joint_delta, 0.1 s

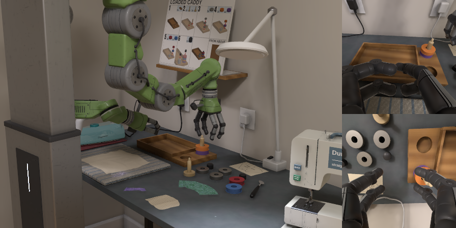R joints -5 -3 48 61 130 135 53, 520 -162 125, 0 0 -100, 14 99 0, 56, tips 19 -36 146, 18 36 146, -18 36 147, -18 -36 146. L joints -49 -34 14 110 109 58 -39, 428 39 129, 89 -8 -44, -9 -100 0, 0, tips 0 0 147, 18 -11 108, -18 -11 108, -18 11 108. Torso joints 751. Base. Camera -906 -1354 665, 69 68 -24, 70 -71 0

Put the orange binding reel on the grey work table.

R455578460459511491552501t500500500i500500500m500500500r500500500 L500499500500500499500500t500501500i500500500m500500500r500500500 B500500500
